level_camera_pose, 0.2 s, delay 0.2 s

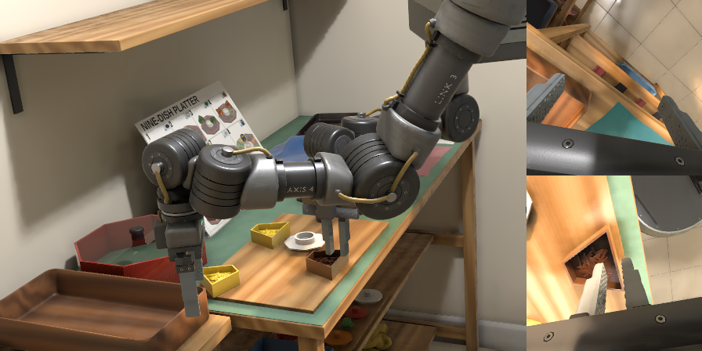R 77 636 1443, -1 100 0, 89 1 -46, 19. L -159 539 1118, 0 100 0, 2 0 -100, 110. Base. Camera 695, -3 31 95, 99 10 0
R519659611499600500589501454019 L460635529500600500502500400110 B500500500

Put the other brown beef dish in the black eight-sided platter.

R519661610499600500589501455019
